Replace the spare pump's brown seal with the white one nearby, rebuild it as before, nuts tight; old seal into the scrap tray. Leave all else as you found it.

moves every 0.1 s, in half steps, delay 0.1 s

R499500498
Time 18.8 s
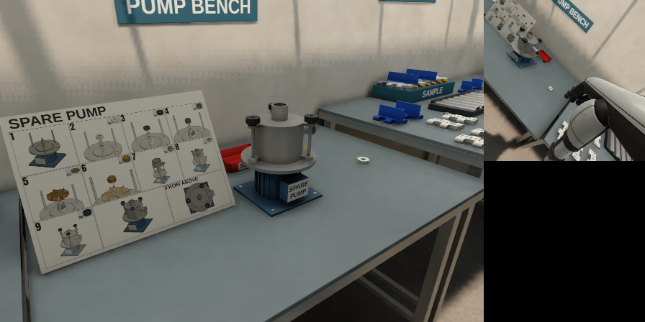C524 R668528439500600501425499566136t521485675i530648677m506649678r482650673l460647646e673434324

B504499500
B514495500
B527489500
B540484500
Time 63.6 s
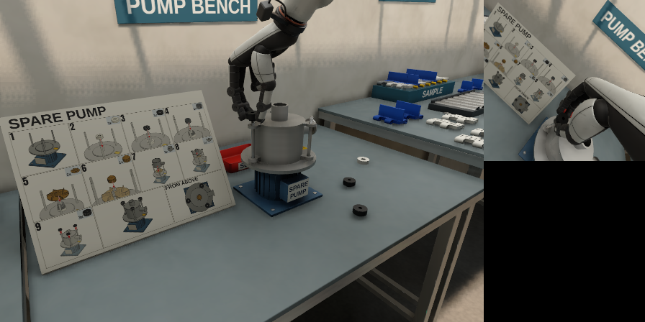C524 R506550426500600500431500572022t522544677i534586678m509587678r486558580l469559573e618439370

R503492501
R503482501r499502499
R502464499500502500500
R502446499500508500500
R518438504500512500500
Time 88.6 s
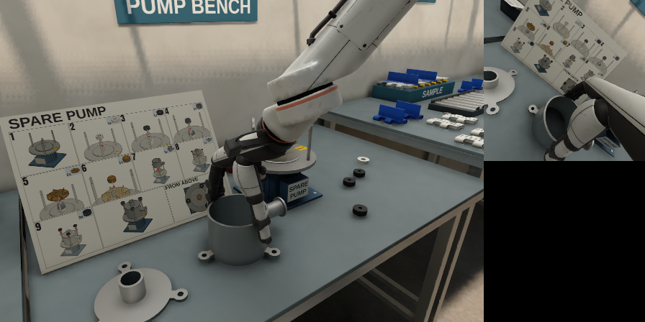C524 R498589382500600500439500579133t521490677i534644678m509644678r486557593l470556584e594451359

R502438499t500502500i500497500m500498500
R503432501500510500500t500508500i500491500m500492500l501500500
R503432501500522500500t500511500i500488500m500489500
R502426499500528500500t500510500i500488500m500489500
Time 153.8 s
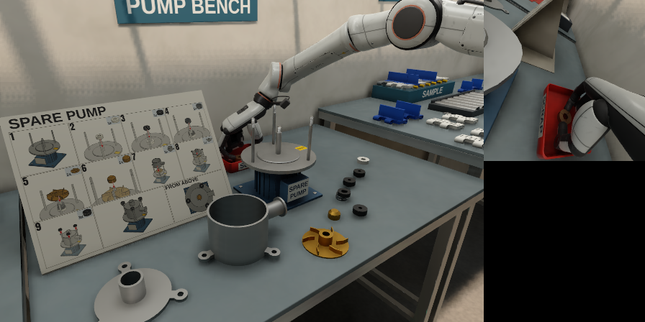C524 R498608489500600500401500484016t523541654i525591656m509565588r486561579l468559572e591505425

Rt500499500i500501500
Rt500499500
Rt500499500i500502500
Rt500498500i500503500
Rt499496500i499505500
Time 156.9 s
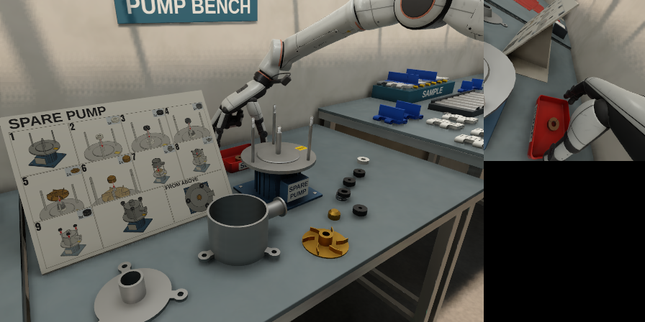C524 R498591489500600500401500484136t522487676i533647677m509640679r486557594l469555584e593496424

Rm500507499
R502494499500502500500t500509501i500492501m500494500
R502488499500504500500t500515501i500488501m500488500
R502476499500508500500t500517501i500488500m500488500
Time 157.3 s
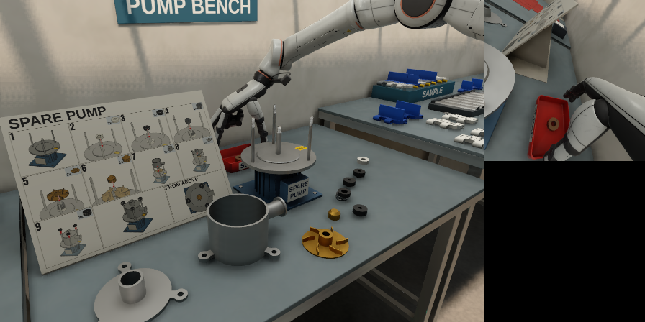C524 R498591489500600500401500485133t522490676i534643678m509645678r486557594l469555584e593495424

R502462499500514500500t500513500i500489500m500488500
R502444499501522502500t500513500i500488500m500488500
R501430497500528500500t500515500i500487500m500488500
R504420498502532499500t500515500i500489500m500488500
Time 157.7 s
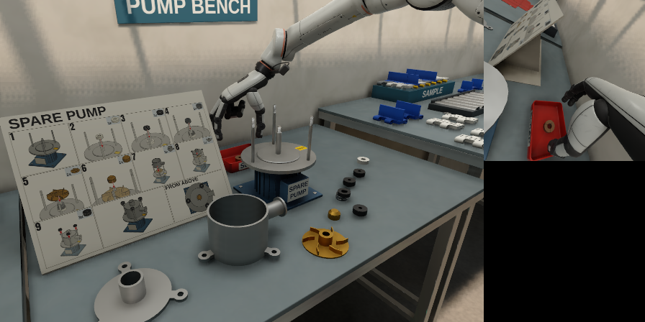C524 R498582489499600499400499498098t522509676i533628678m509628678r486557594l469555584e595487421

R506418499502534499500t500512500i500488500m500488500
R511422499502536499500t500510500i500488500m500488500
R517432498502536499500t500508500i500488500m500488500
R527446496500536500500t500507500i500489500m500488500
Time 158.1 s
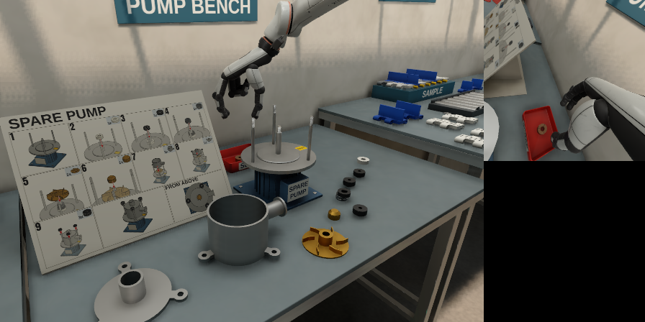C524 R499565489499600500403499525068t522524676i533612678m509614678r486557594l469555584e599472413

R537458497500536500500t500506499i500496499m500496499r500501499
R547470496501536497500t500498500i500499500m500499500r500501500
R558484495501534497500t500498500i500499500m500499500
R569498495501534497500t501514498i499491499m500490498r500500498l501501498
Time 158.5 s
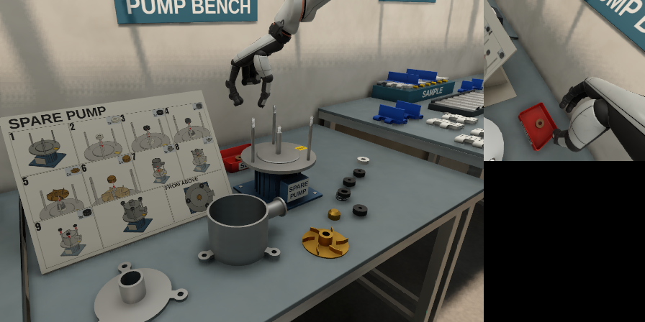C524 R507557488499600500413499550057t522528676i534606678m509607678r486557593l469555584e604460405

R579512496501536497500t500500501i500499500m500499500r500499500l501500501
R584522494501536497500t500508499i500496499m500496499l501500500
R589528494501536497500t499493501i501503501m500503501l500500501
R591530495501536497500m500501501
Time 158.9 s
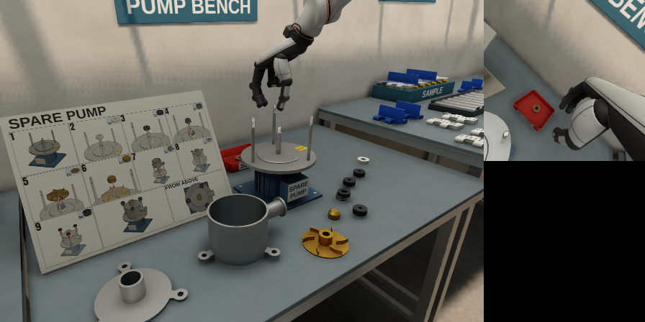C524 R524560487499600500430499572047t522534676i533601677m509602677r486557593l470555584e612451398

R591532495498534496500
R589532494498534496500i500501500
R587530495500534496500
R585528495503534496500
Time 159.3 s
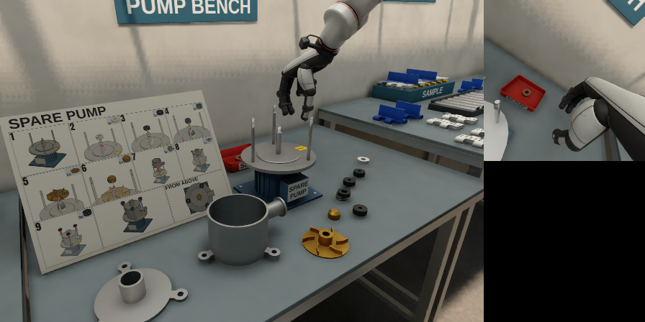C524 R543567486498600499451500587053t521529676i534603678m509603678r486557593l470556584e618446394

R588530496501534497500
R590530497500536496500
R594532495500536496500
R594530495501536497500
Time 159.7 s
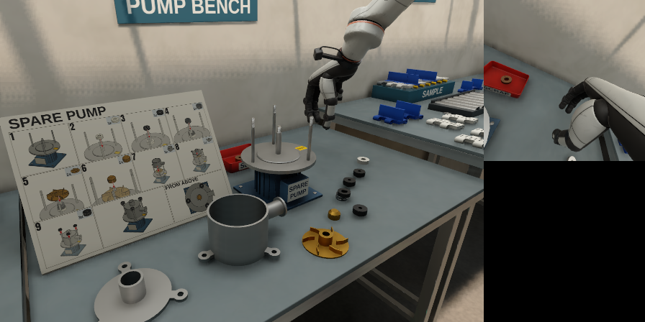C524 R561573486499600500476500597053t521529676i534604678m509603678r486557593l470556584e622443391

R594532495501538497500
R592532496500538496500
R588536496500536496500
R581538497501536497500
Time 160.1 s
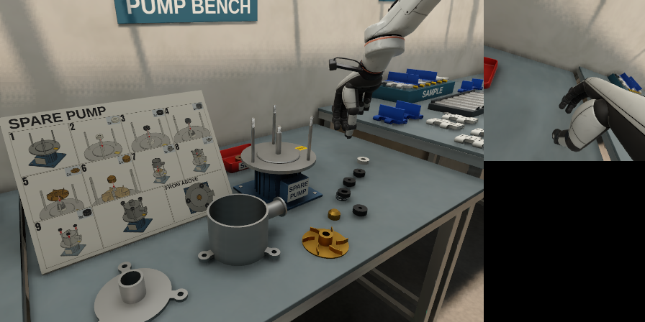C524 R581580485499600500503500600053t521529676i534604678m509603678r486557593l470556584e626442391

R572542497501536497500
R558546495501534497500
R539546498500530496500
R524540499500524496500
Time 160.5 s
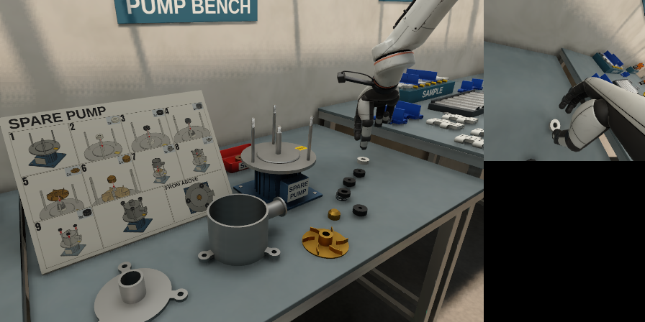C524 R594590484498600500528501596053t521529676i534604678m509603678r486557593l470556584e625444395

R512530501501516497500
R504520500502508499500
hold
hold
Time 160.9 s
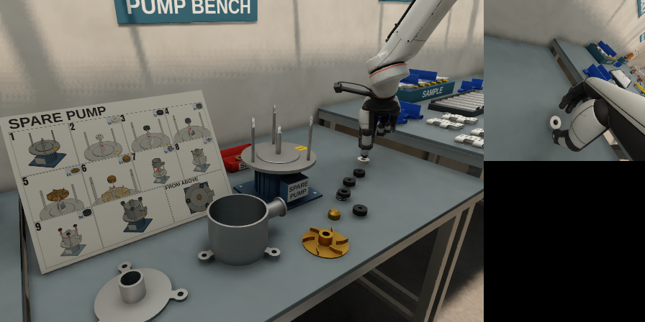C524 R596596484499600500538500593053t521529676i534604678m509603678r486557593l470556584e621448400

R502500499
R499506498
R498516496
R498528496
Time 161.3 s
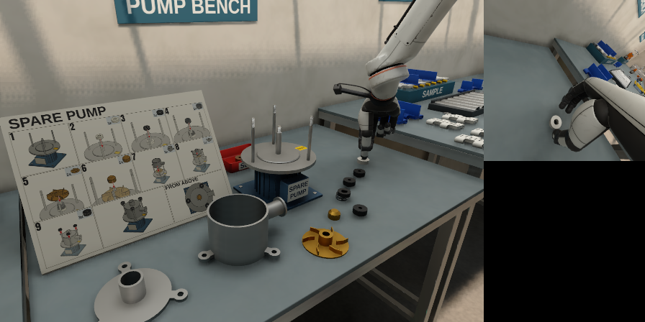C524 R596597484500600500538500593053t521529676i534604678m509603678r486557593l470556584e621448400

R499536498
R499530498500500500500
R501520497
R502508499
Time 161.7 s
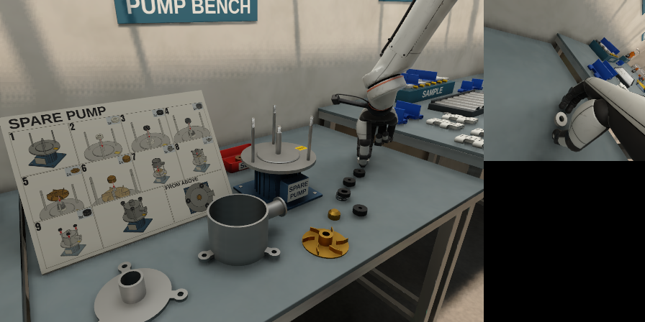C524 R596604484500600500538500593053t521529676i534603678m509603678r486557593l470556584e618452404

hold
Rt501506500i500495500m500494500
Rt501511500i500489500m500489500
Rt501512500i500488500m500488500
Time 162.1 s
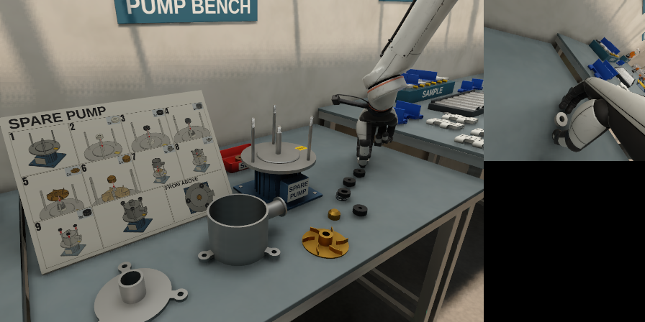C524 R596604484499600500538500593050t521529677i534602678m509601678r486557593l470556584e618452405

Rt500512500i500488500m500488500
Rt500512500i500489500m500494500
Rt500513500i500495500m500495500
Rt500503499i500499500m500499500
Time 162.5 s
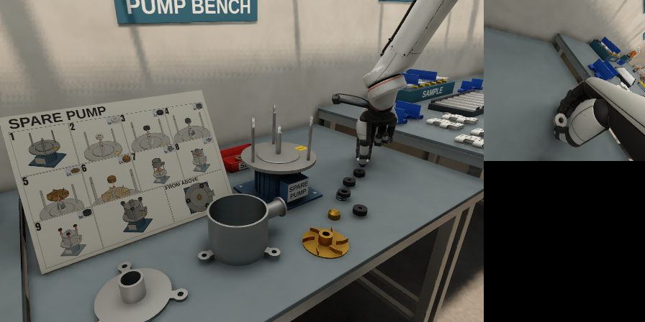C524 R596603484499600499538501593029t521537678i534587678m509588678r486557593l470556584e618452405

Rt501506498i499499499m500497499r500501499
Rt501510497i499496499m500495498r500501496l501501497
Rt501513497i499495499m500495498r500500496l501501496
Ri499496499r500500496
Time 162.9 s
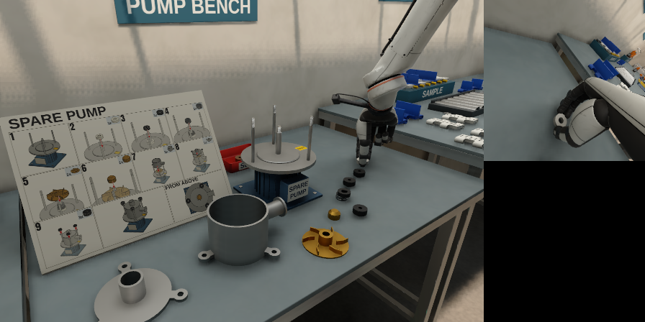C524 R596604484499600499538501593028t521538677i534587678m509587678r486557591l470556583e618452405

Rt501514497i499494498m500494498r500500496l501501497
Rr500500496l501501497
Rr499501496l500501497
Rr499501496l500500497
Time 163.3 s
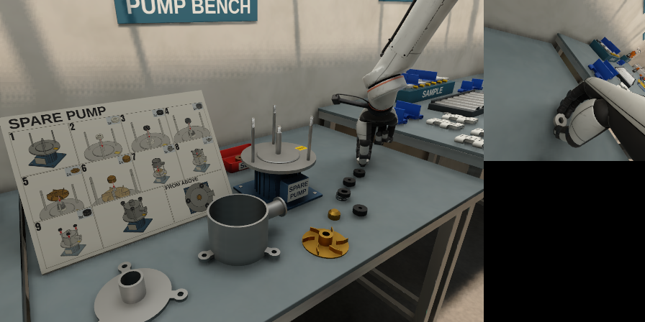C524 R596604484499600500537501593027t521538677i534587678m509587678r486557586l470557578e618452405

R502500499i499495499r499501496l500500497
R502490499r500501496l500501497
R502470499
R502444499i499494498r500502498l500501498
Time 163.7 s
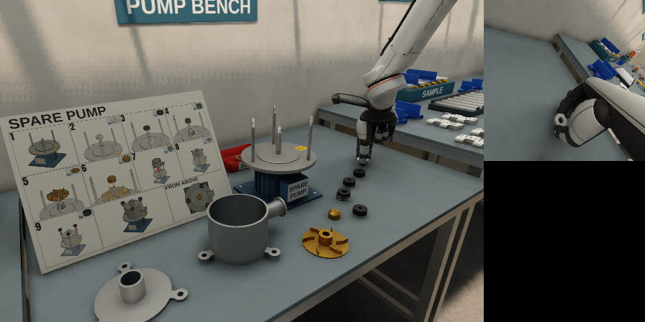C524 R596602484500600500538500593027t521539677i534587678m509587678r486558582l469558574e618452404

R501422497500498500500
R501406497
R498398496500498500500r499502499l500500499
R489396492
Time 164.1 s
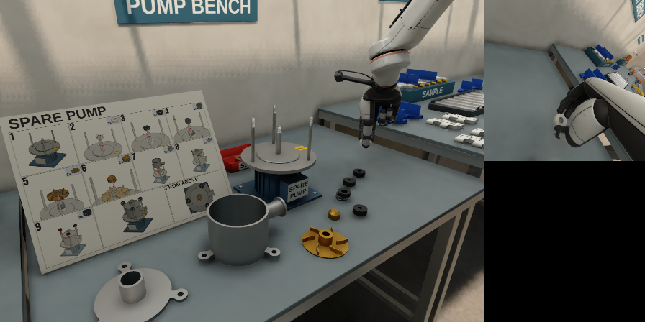C524 R596585484500600501537500593027t521539677i534587678m509587678r486560580l469559573e624444395

R473402482497496499500
R455412473497496499500
R441424462497496499500
R430438454498496501500
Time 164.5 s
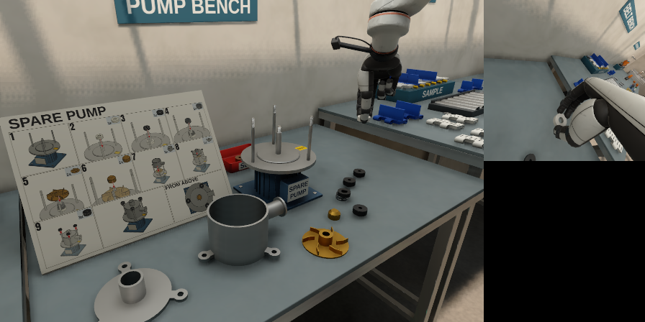C524 R589565479500600501535499594027t521539677i534587678m509587678r485561580l468559572e630438382

R422448452
R419456449498498501500
R416460448497496499500
R416460448
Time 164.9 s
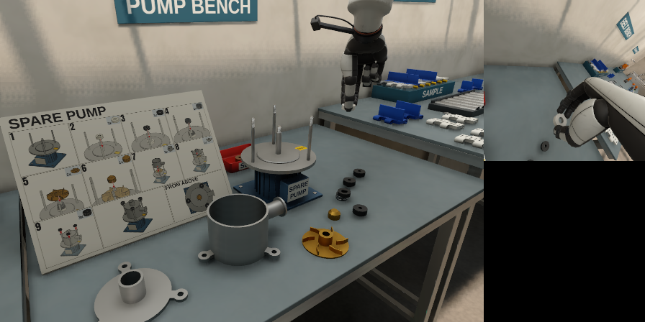C524 R572554468500600501533499594027t521539677i534587678m509587678r485561580l468559572e631436375

R419462449498496501500
R418462447
R415460446498496501500
R416460448
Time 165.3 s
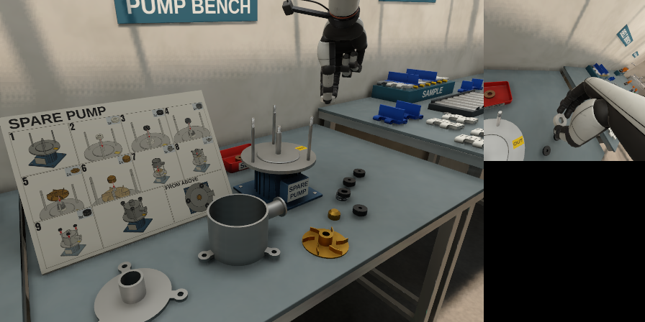C524 R554546457500600501531499595027t521539677i534587678m509587678r485561580l468559572e627437372

R419462449
R419462449499498503500
R415468446498496501500
R412474446498496501500
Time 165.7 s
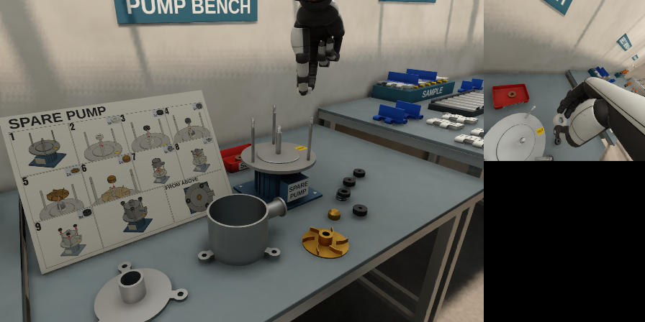C524 R536538446500600501529499596027t521539677i534587678m509587678r485561580l468559572e621438371

R428504455498496501500
R454546471498496501500
R479574486499496503500
R496574496
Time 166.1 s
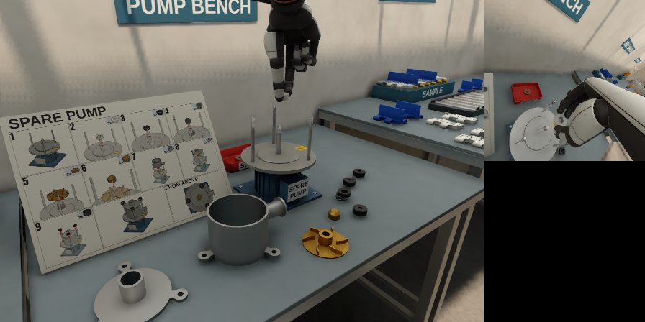C524 R522543437501600501527499596027t521539677i534587678m509587678r485561580l468559572e611442371

R504558500
R505540502
R503520501
R502506499498500501500
